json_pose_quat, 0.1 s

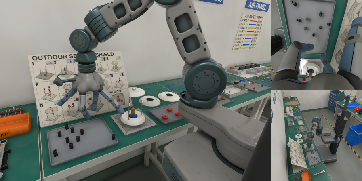R 420 357 88, 0 -1 -100, 86 -51 0, 35, tips 0 -25 157, 124 0 138, 0 28 158, -124 0 138. Base. Camera -136 396 411, 85 -34 -40, -35 -94 5
{"arm": {"position": [0.420, 0.357, 0.088], "rotation": [0.001, 0.870, 0.493, -0.003], "gripper": 0.035, "thumb": [0.000, -0.025, 0.157], "index": [0.124, 0.000, 0.138], "middle": [0.000, 0.028, 0.158], "ring": [-0.124, 0.000, 0.138]}, "base": [0.000, 0.000, 0.000]}

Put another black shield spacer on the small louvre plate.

{"arm": {"position": [0.418, 0.399, 0.074], "rotation": [0.000, 0.869, 0.496, 0.001], "gripper": 0.028, "thumb": [0.000, -0.022, 0.157], "index": [0.124, 0.000, 0.139], "middle": [0.000, 0.022, 0.158]}}
